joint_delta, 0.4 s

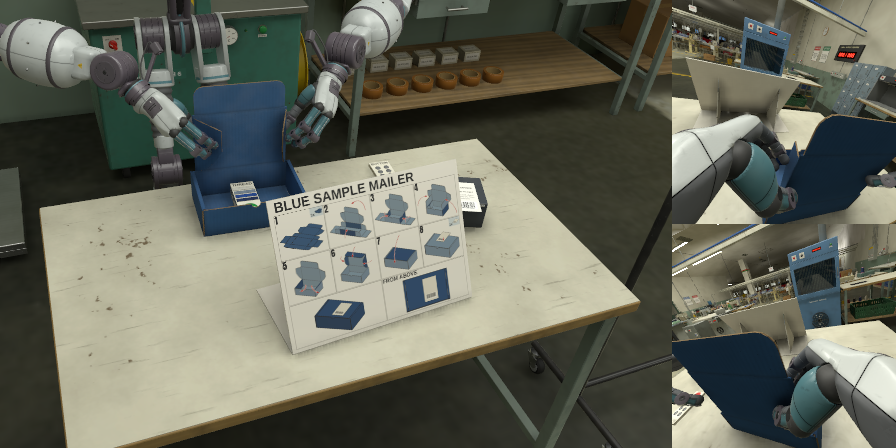R joints 53 55 -62 117 40 -32 81, 624 -70 164, 1 72 -69, 100 0 2, 23, tips 22 38 152, 30 81 154, 6 82 154. L joints 44 58 -49 115 53 -32 65, 632 129 167, 1 -72 -69, -100 0 -2, 39, tips 21 -28 153, 30 -88 155, 6 -87 154. Torso joints 533. Base. Camera 1964 -326 1019, -71 32 -62, 35 93 8

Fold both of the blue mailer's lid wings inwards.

R494502503507494498504485t501509498i500492498m500495499 L499481503502479484513499t500499500i500501500m500500501 B500500500
